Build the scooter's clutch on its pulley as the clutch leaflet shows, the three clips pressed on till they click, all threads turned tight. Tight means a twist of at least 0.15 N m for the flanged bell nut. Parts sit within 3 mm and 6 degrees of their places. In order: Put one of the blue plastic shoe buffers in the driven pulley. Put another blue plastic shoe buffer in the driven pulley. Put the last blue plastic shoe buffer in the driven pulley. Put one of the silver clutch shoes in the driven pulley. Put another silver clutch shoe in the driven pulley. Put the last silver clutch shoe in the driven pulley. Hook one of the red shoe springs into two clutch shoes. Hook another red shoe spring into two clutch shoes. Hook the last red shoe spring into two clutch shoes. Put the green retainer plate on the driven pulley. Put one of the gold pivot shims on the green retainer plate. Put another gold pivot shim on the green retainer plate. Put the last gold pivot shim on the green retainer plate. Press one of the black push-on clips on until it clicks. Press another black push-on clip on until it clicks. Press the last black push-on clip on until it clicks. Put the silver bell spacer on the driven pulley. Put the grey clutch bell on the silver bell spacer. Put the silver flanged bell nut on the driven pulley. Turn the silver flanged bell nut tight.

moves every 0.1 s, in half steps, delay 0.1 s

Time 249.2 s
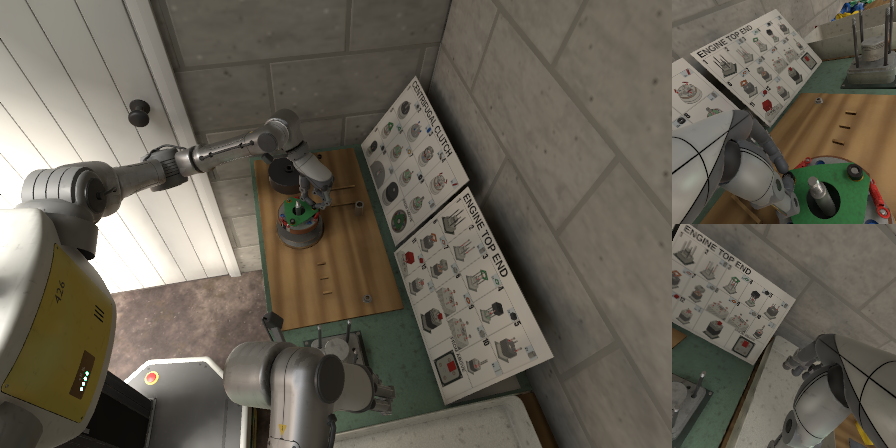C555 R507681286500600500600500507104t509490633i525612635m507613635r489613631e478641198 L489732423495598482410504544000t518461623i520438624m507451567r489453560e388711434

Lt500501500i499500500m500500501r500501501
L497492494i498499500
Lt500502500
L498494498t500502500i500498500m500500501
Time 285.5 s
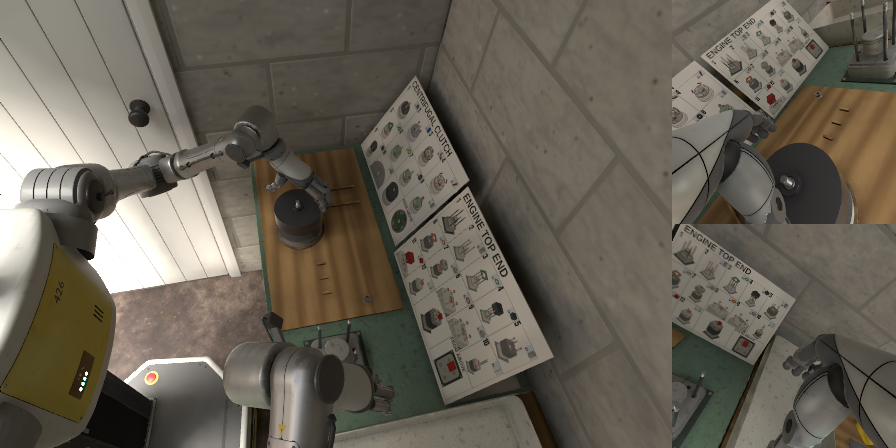C555 R507681286500600500600500507104t509490633i525612635m507613635r489613631e478641198 L476722419494600494405496531104t507530622i523369623m506378624r488371619e380714432

Lt502482509i495517509m501562457r500576455
Lr500542454
Lm501510480r501511471
Lm501502494
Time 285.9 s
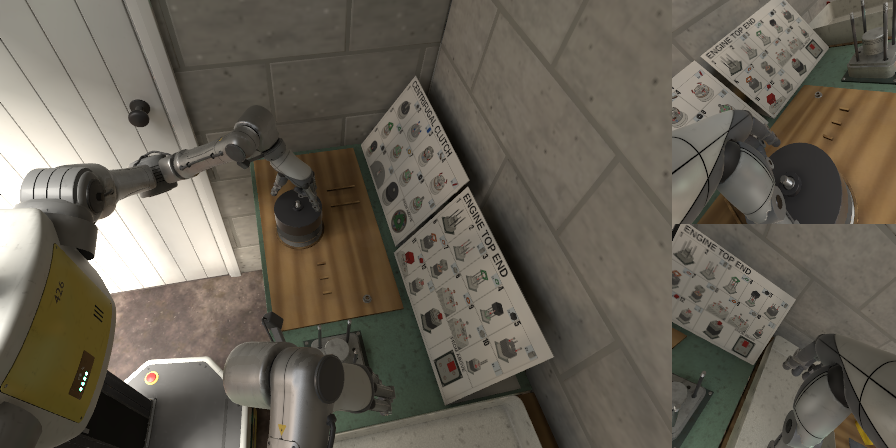C555 R507681286500600500600500507104t509490633i525612635m507613635r489613631e478641198 L476722419494600494405496531075t509510633i517387634m506452584r488456579e380714432

Lr501500495
Lm500500499
Lr500500499
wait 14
L503474494t501494501i500507501
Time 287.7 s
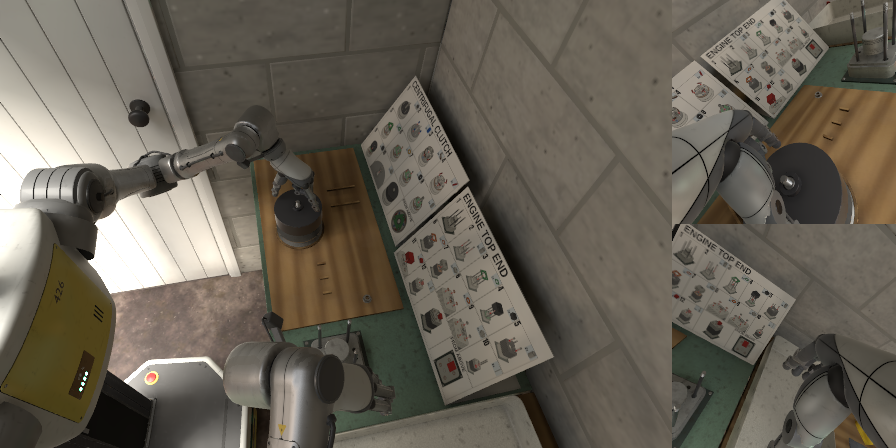C555 R507681286500600500600500507104t509490633i525612635m507613635r489613631e478641198 L476722419494600494405496531073t509510633i517388634m507453580r489456572e380714432

L510456485t502491501i500511501
L526464466502504500500t502488501i500512501
L540492449502506498500t502489500i500511500e555506491
L549510441502510498500t502489500i500510500e558516481
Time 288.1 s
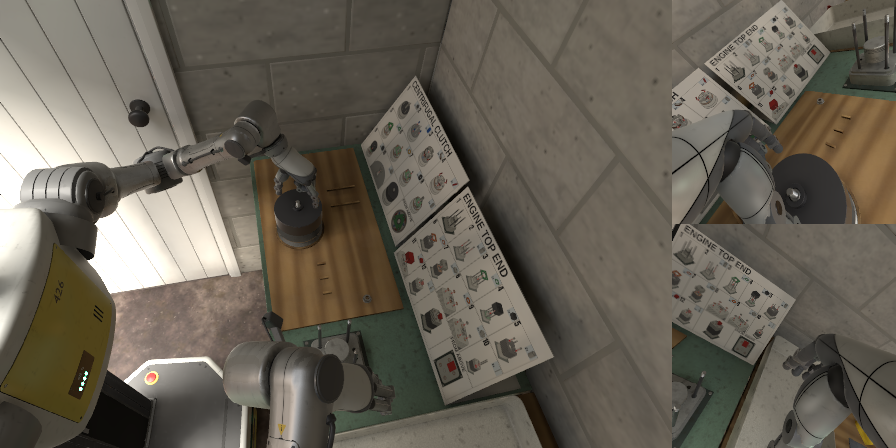C555 R507681286500600500600500507104t509490633i525612635m507613635r489613631e478641198 L480717415494600495406496532056t510499634i517400635m507453580r489456572e388712433

L551518439499510496500t502489500i500511500
L549522441499512496500t502489500i500511500
L547524442501512496500t502489500i500511500
L547524442501514494500t502490500i500511500
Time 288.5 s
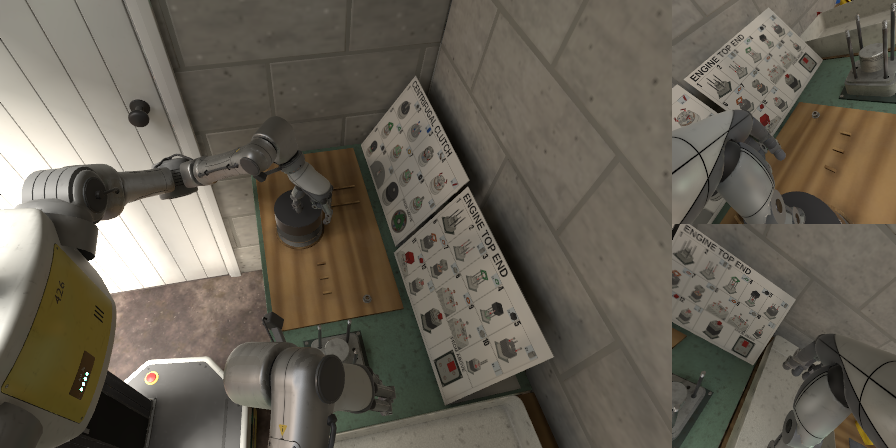C555 R507681286500600500600500507104t509490633i525612635m507613635r489613631e478641198 L491721403495600496408497540036t513486634i517414635m507453580r489456572e398715429

L547524442501516494500t501492500i499511500
L547522442501516494500t501493500i499505500
L547522444501514494500t501493500i500505500
L547524444501514494500t500498500i501507499m500500499r500500499
